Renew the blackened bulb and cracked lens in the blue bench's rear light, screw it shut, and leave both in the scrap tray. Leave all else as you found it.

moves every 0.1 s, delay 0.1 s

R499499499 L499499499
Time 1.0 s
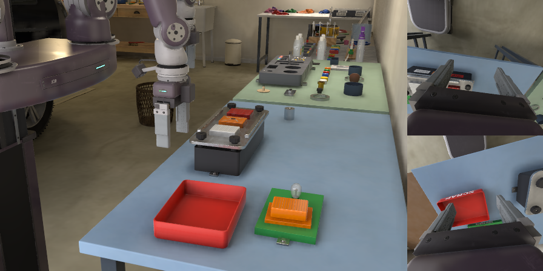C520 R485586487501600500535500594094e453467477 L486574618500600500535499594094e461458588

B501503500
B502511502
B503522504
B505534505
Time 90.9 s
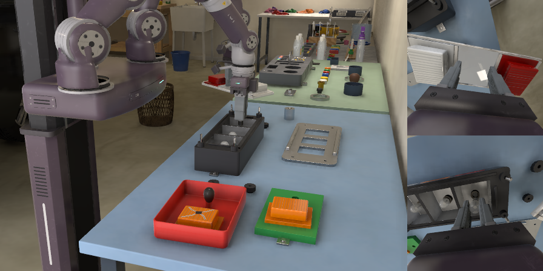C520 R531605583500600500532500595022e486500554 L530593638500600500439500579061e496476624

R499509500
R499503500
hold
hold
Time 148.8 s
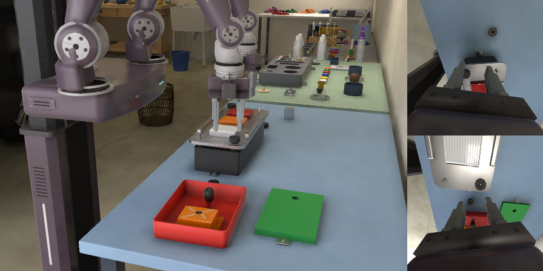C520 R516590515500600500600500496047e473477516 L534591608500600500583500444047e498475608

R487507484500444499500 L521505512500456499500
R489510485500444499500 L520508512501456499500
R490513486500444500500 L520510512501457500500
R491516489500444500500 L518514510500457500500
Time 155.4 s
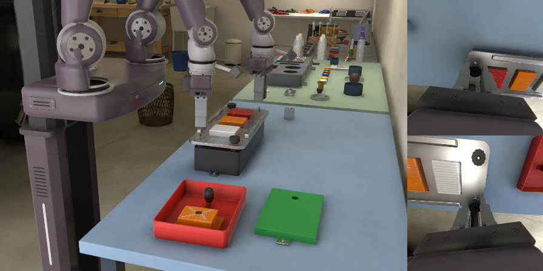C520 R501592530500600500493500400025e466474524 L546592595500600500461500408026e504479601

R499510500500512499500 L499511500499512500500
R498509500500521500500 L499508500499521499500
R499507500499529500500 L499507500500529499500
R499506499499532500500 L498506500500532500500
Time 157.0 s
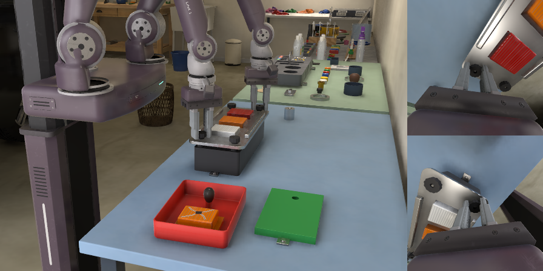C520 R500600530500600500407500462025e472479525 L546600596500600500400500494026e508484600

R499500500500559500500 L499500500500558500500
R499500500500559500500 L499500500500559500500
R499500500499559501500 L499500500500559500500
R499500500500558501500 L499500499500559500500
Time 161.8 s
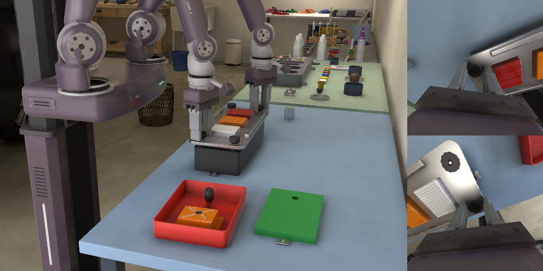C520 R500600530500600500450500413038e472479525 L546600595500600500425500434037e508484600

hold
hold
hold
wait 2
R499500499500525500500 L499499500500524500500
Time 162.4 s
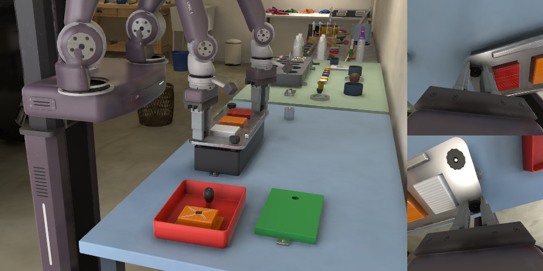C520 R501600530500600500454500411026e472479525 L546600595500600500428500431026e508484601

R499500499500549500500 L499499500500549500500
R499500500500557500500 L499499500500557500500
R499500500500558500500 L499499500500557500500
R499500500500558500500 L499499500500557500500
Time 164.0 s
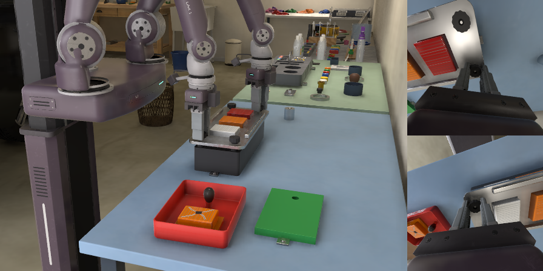C520 R500600531501600500551499586026e472479525 L545600596500600500575500566026e508484600

R500500499499558500500 L499499499500558500500
R500500499499558500500 L499499499500558500500
R499500499499557500500 L499499499500558500500
R499500499500557500500 L499499499500557501500
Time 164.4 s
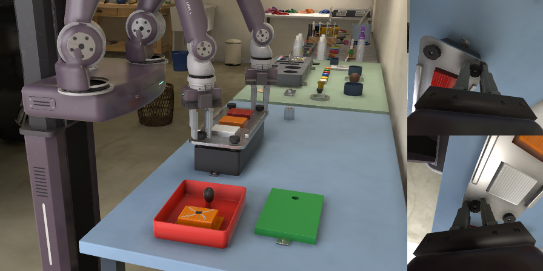C520 R500600531501600500599499516026e473479525 L546600596501600500599499484026e508484600

R499500499500558501500 L499499499500557501500
R499500499500558501500 L499499499500558500500
R499500499500554501500 L499499499500554500500
R499500499500534501500 L499499499500534500500
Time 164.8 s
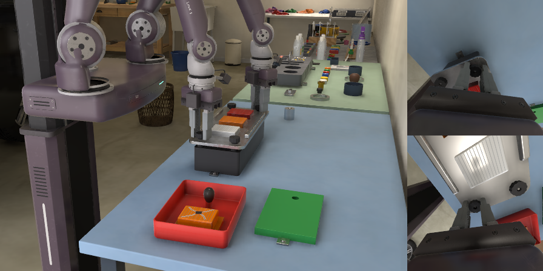C520 R501600531501600500583500444026e473479525 L546600596501600500561500421026e508484600

R499500499500512500512 L499499499500512500512
hold
hold
hold
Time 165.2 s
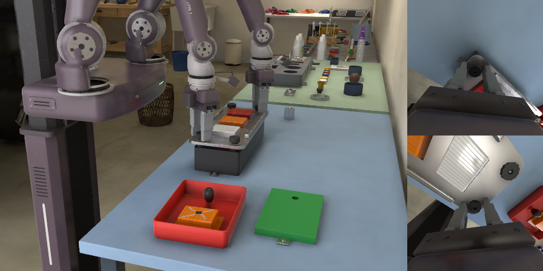C520 R501601530501600500553500415038e473479525 L546600595500600500524500403038e508484600

R498499500500496501500 L498499500500496500500
R498499500500476500500 L498499500500476500500
R499499500500454500500 L499499500500454500500
R499499500500444500500 L499499500500444500500
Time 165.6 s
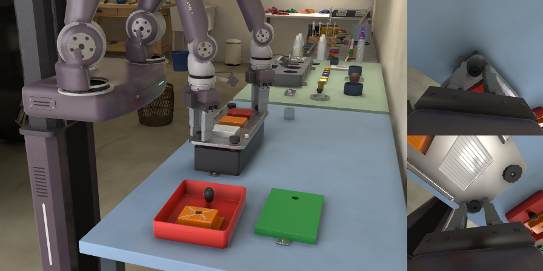C520 R500600530500600500566500424038e473479525 L545600595500600500538500408038e508484600

R499500499501442500500 L499499500500442500500
R499500499501442500500 L499499500500442500500
R499499500500442500500 L499499500500442500500
R499499500500443499500 L499499500500443500500
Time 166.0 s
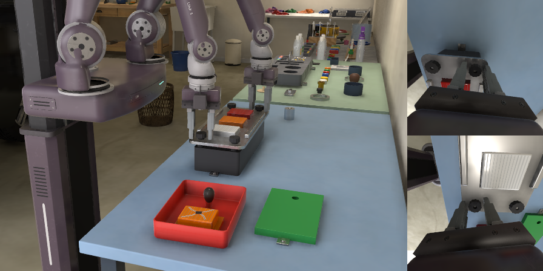C520 R500601530500600500599500490038e473479525 L545600595500600500591500459038e508484601

R499499500501443500500 L499499500500443500500
R499499500501443500500 L499499500501442500500
R500500500500442500500 L499500499501442501500
R499500499500442500500 L499500499500443500500
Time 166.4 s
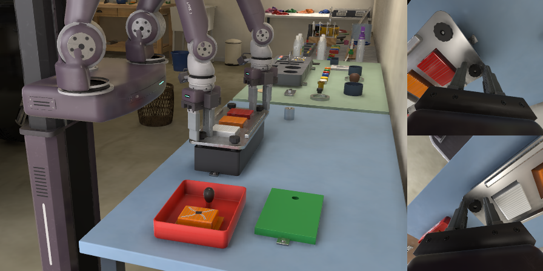C520 R500600530500600500564500577038e473479525 L545600596501600500585499553038e508484600

R499499500500443500500 L499499500500443499500
R499499500501443500500 L499498500500442500500
R499499500501442500500 L499499500500442500500
R499499499500442500500 L499499500500443500500
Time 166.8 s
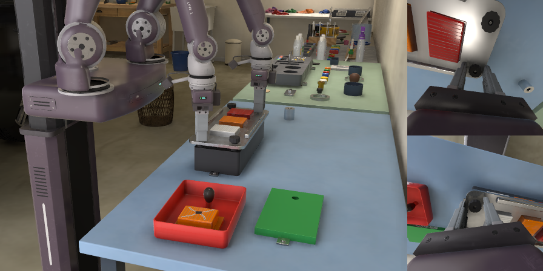C520 R500600531500600500482500598038e473479525 L545600595500600500514500599038e508484600

R499500499500442499500 L499499499500443500500
R499500500501443499500 L499499500500442500500
R499499500500443500500 L499499500500442500500
R499499500500442500500 L499499500500443500500
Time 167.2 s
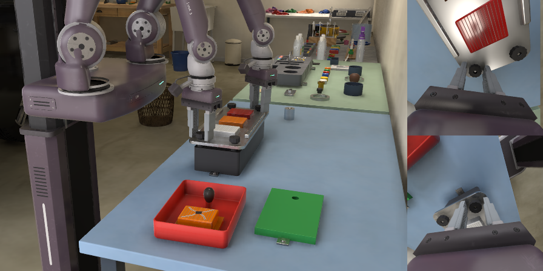C520 R501601530500600500413500550038e473479525 L545600595500600500433500575038e508484600

R499499500500442500500 L499499499501443500500
R499499499500443500500 L499499499501442500500
R499499499501443500500 L499499500500442499500
R499500500501442499500 L499499500500443499500
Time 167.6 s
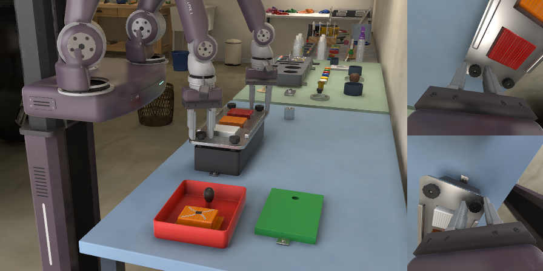C520 R500600530500600500406500465038e473479525 L546600595500600500400500497038e508484600

R499500500501446499500 L499499500500447500500
R499499500500467500500 L499499500500466500500
R499499500500488500462 L499499500500488500462
hold
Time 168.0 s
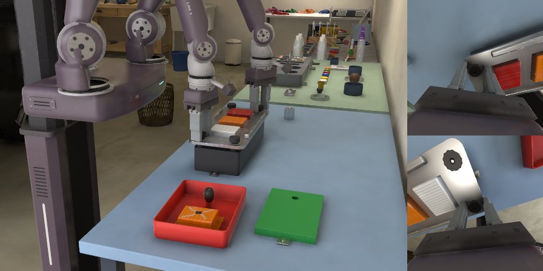C520 R500601530500600500450500414038e473479525 L545600595500600500425500434038e508484601

hold
hold
hold
hold
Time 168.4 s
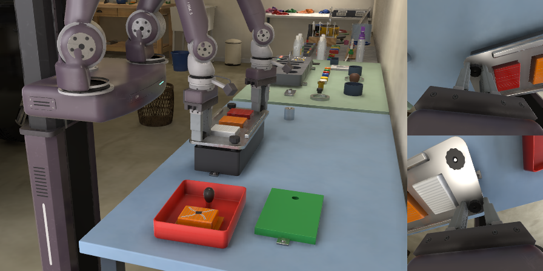C520 R501600530500600500454500411027e472479525 L545600596500600500428500431025e508484601

hold
hold
R499499499500524500500 L499499499500524500500
R499499499499549500500 L499499499500548499500
R499499499499557500500 L499499499500557499500
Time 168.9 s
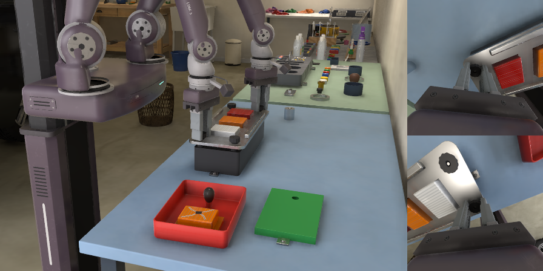C520 R501600530500600500442500419026e473479525 L546600596500600500419500442025e508484601

R499499499499557500500 L499499499500557500500
R499499500499558500500 L499499499500557500500
R499499500499558501500 L499499499500558500500
R499499500500557501500 L499499499499558500500
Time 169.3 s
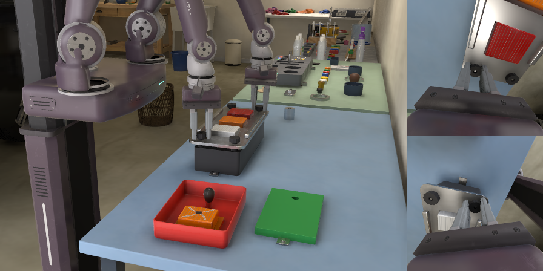C520 R500601530501600500400501492026e472479525 L546600596500600500403500524025e508484600

R499499500500557501500 L499499499499558500500
R499499500500558501500 L499499499499558500500
R499499500500558501500 L499499499499557500500
R499499499500558501500 L499499499499557500500
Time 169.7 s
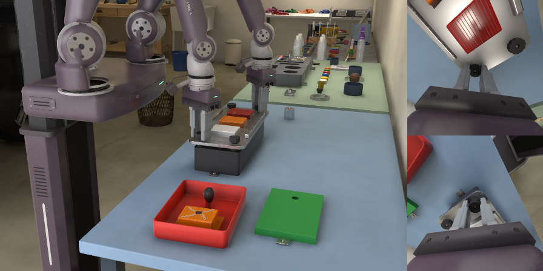C520 R500601530501600500430501571026e473479525 L546600596500600500457500590025e508484600

R500499499500558501500 L499499499499558500500
R500499499500558500500 L499499499499558500500
R500499499500558500500 L499499499499558500500
R500499499500557500500 L499499500500557501500
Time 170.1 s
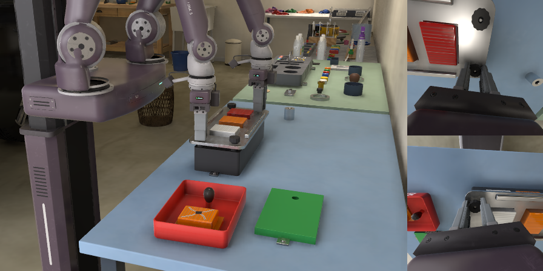C520 R500601531500600500521500598026e473479525 L546600595501600500551499586025e508484600

R500499499500557500500 L499499500500557501500
R500499499499558500500 L499499500500558501500
R500499499499558500500 L499499500500558501500
R499499499499558500500 L499499500500558500500
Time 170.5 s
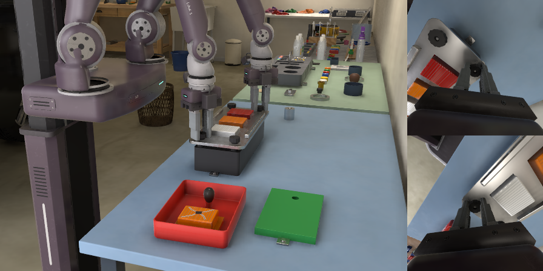C520 R500601531501600500588499547026e473479525 L546600595501600500599499517025e508484600

R499499499499558501500 L499499500500558500500
R499499499499558501500 L499499500500557501500
R499499499499558501500 L499499500500557501500
R499499499500558501500 L499499500500558500500
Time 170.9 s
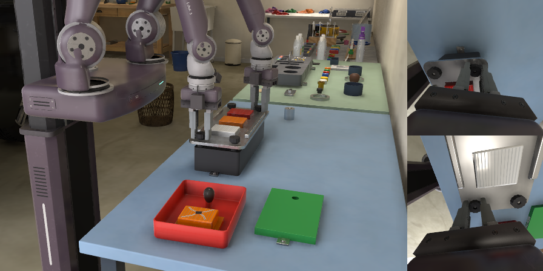C520 R500601531501600500593499463026e473479525 L546600595500600500577500436025e508484600

R499499499500553501500 L499499500500554500500
R499499499500533501500 L499499500500534500500
R499499499500512501512 L499499500500512500513
hold
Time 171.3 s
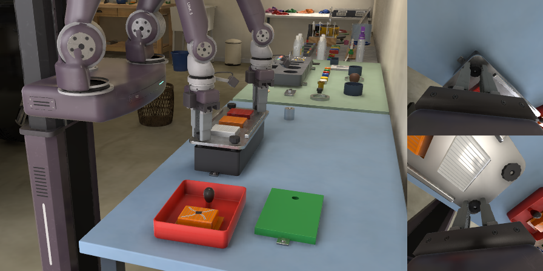C520 R501601531501600500554500416029e473479525 L545600595500600500524500403025e508484600

hold
hold
R498499500500496500500 L499499499500496500500
R499500500500476500500 L499499499500476500500
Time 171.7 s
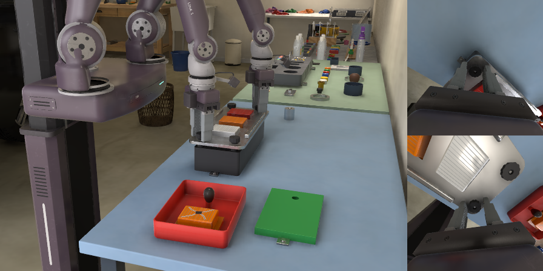C520 R501601530500600500554500416038e473479525 L546600596500600500524500403038e508484601

R499500500500454500500 L499499500500454500500
R499499500500444500500 L499499500500444500500
R499499500501442500500 L499499500500442500500
R499499499501442500500 L499499500501442500500
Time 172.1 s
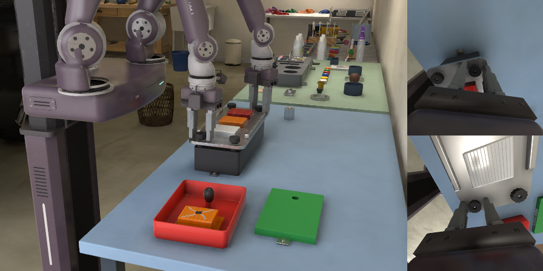C520 R501601531500600500595500468038e473479526 L546600595500600500580500440038e508484601

R499499499501443499500 L499499500501443500500
R499500500501443500500 L499499499500443500500
R498500500500442500500 L498499499500442500500
R498499500500442500500 L499500500500442500500
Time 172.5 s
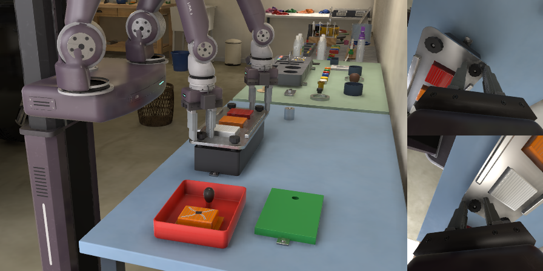C520 R501601530500600500585500552038e473479525 L546600595500600500597500522038e508484600

R499499500500443500500 L499500500500443500500
R499499499501443500500 L499499500500443500500
R499500499501442500500 L499499500500442500500
R499500500500442500500 L499499499500442500500
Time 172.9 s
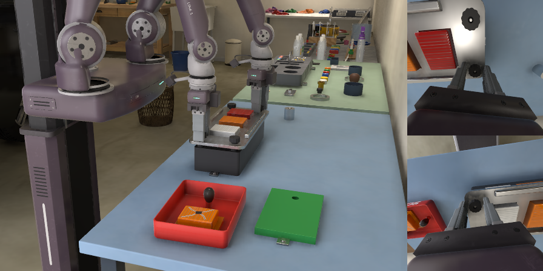C520 R500601530500600500515500599038e473479525 L546600596500600500546500589038e508484601

R499499500500442500500 L499499499500442500500
R499499500500442500500 L499499500500442500500
R499499500501443499500 L499499500500443500500
R499499500501443500500 L499499500500443500500
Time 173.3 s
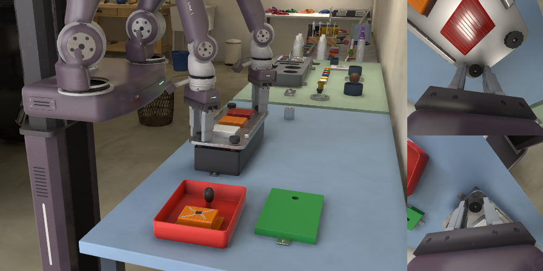C520 R501601531500600500433500575038e473479525 L546600595500600500461500592038e508484601

R499499499500443500500 L499499500500442500500
R499500499500442499500 L499499500500442500500
R499500500500442499500 L499499500501443500500
R499499500500442500500 L499499499501443500500
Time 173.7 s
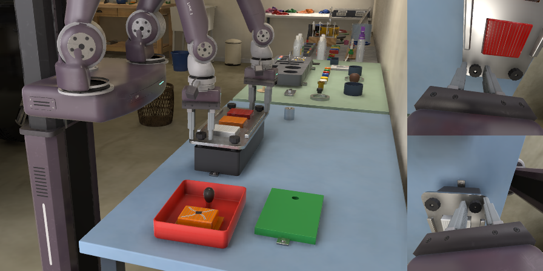C520 R500601530500600500400500497038e473479525 L546600596500600500404500529038e508484601

R499499500501443500500 L499499499500442500500
R499499500501443500500 L499499500500442500500
R499499499500446500500 L499499500500447500500
R499499499500466500500 L499499500500467499500
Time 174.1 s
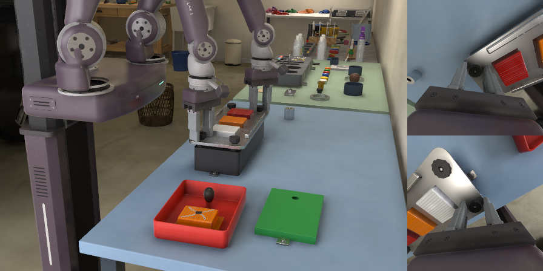C520 R500601530500600500437500422038e473479525 L546600595500600500416500446038e508485600

R499500500500488499462 L499499500500488499462
hold
R499499500
hold
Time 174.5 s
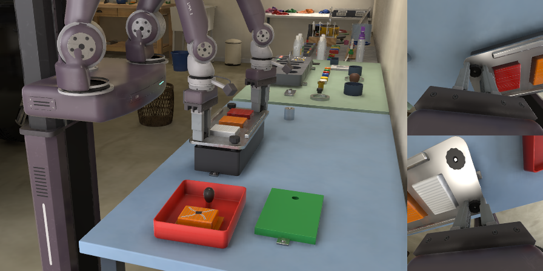C520 R501601531501600500454500411025e473479525 L546600595500600500428500431026e508484601

R499499499500505500500 L499499500500504500500
R499499499500525500500 L499499500500525500500
R499499499500547500500 L499499500500547500500
R499499499500557500500 L499499500500557500500
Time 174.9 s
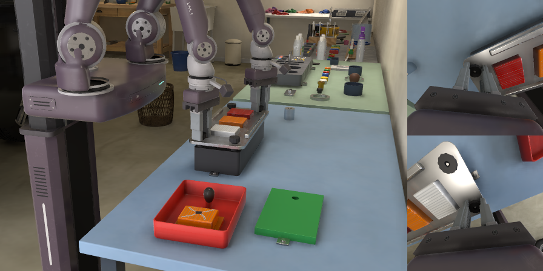C520 R501601530501600500441500420025e473479525 L546600595500600500418500443026e508484601

R499499499500559500500 L499499500500559500500
R499499499500559500500 L499499500500559500500
R499499500500559501500 L499499500500558500500
R499499500500559501500 L499499500500558500500
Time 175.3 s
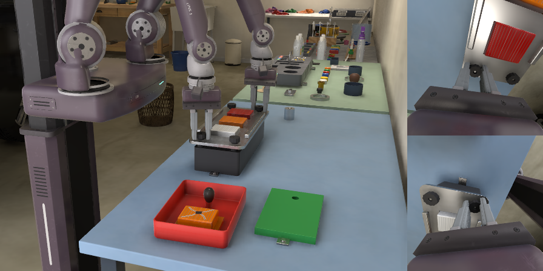C520 R500601530501600500400501504025e473479525 L546600595500600500407500537026e508484600

R499499500500559501500 L499499500500559500500
R499499499500559501500 L499499500500559500500
R499499499500559501500 L499499500500559500500
R499499499500559501500 L499499500500558500500
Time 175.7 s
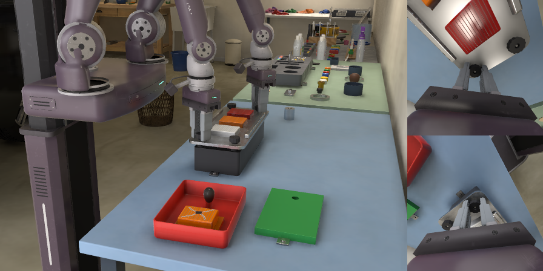C520 R500601531501600500441500580025e473479525 L545600595500600500469500595026e508485600

R500499499500559501500 L499499500500558500500
R500499499500559501500 L499499499500559500500
R500499499500559501500 L499499499500559500500
R500499499500558500500 L499499499500559501500
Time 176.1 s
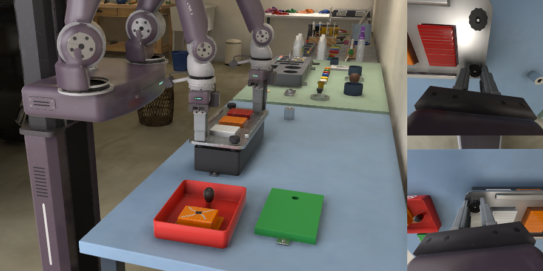C520 R500601531500600500514500599025e473479525 L545601596501600500545500589026e508485600

R500499499500558500500 L499499499500559501500
R500499499500559500500 L499499499500558501500
R500499499499560500500 L499499499499559500500
R499499499499560500500 L499499499499560500500
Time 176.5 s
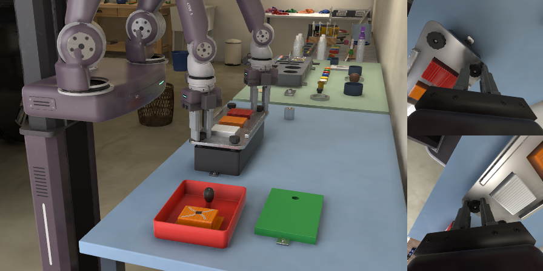C520 R500601531500600500590500543025e474479525 L546601596500600500599500513026e508485600

R499499499500560500500 L499499500500561500500
R499499499500562500500 L499499500500560500500
R499499500500558500500 L499499500500555500500
R500499500500537500500 L499499500500536499500
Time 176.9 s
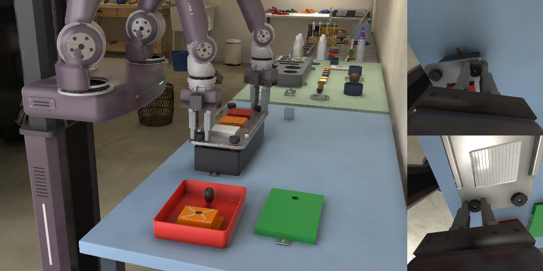C520 R500601530500600500591500459027e474479525 L545601595500600500573500432025e508485601

R500499500500515500500
L499499499500504500500
hold
R500499499500502500500 L499499499500505500500
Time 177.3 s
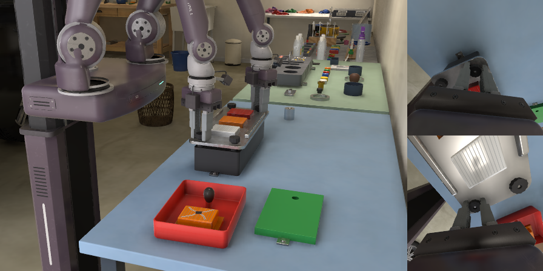C520 R500601530500600500579500439025e474479525 L546601596500600500558500419026e508485601

R500499499500516500500 L499499499500519500500
R500499500500528500500 L499499500500532500500
R500499500500522500500 L499499500500524500500
L499499500500510500500
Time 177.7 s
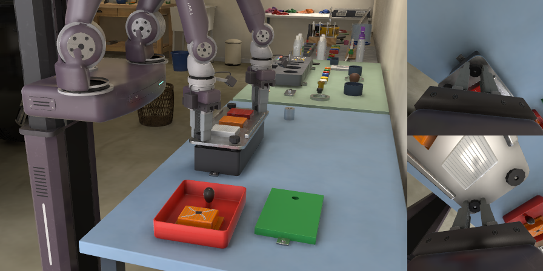C520 R500601531500600500563500422026e474479525 L546601596500600500533500406027e508485600

hold
R499499499500503500500
R499499499500503500518 L499499499500501500517
hold
